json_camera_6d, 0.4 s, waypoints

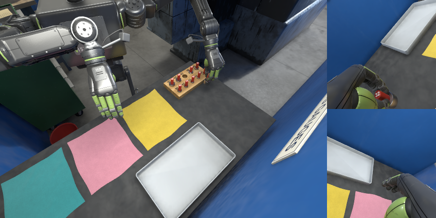R -166 -28 543, 1 56 83, 34 78 -53, 96, tips 15 -12 123, 21 106 124, 4 106 125, -13 107 122, -28 104 102. L 227 -162 786, 3 58 81, -33 -76 56, 8, tips 16 -35 124, 24 -57 125, 6 -59 125, -11 -43 56, -22 -42 51. Base. Camera 705, -1 -56 -83
{"right": {"position": [-0.166, -0.028, 0.543], "rotation": [0.942, -0.284, 0.179, 0.336, 0.779, -0.529], "gripper": 0.096, "thumb": [0.015, -0.012, 0.123], "index": [0.021, 0.106, 0.124], "middle": [0.004, 0.106, 0.125], "ring": [-0.013, 0.107, 0.122], "little": [-0.028, 0.104, 0.102]}, "left": {"position": [0.227, -0.162, 0.786], "rotation": [-0.942, 0.285, -0.175, -0.333, -0.761, 0.556], "gripper": 0.008, "thumb": [0.016, -0.035, 0.124], "index": [0.024, -0.057, 0.125], "middle": [0.006, -0.059, 0.125], "ring": [-0.011, -0.043, 0.056], "little": [-0.022, -0.042, 0.051]}, "base": [0.000, 0.000, 0.000]}

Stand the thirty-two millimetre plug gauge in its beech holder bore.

{"right": {"position": [-0.166, -0.029, 0.543], "rotation": [0.942, -0.284, 0.180, 0.336, 0.779, -0.529], "gripper": 0.096, "thumb": [0.015, -0.012, 0.123], "index": [0.021, 0.106, 0.124], "middle": [0.004, 0.106, 0.125], "ring": [-0.013, 0.107, 0.122], "little": [-0.028, 0.104, 0.102]}, "left": {"position": [0.136, -0.251, 0.856], "rotation": [-0.995, 0.091, -0.035, -0.094, -0.801, 0.591], "gripper": 0.000, "thumb": [0.016, -0.053, 0.117], "index": [0.022, -0.049, 0.122], "middle": [0.005, -0.048, 0.120], "ring": [-0.011, -0.043, 0.055], "little": [-0.021, -0.041, 0.051]}, "base": [0.000, 0.000, 0.000]}
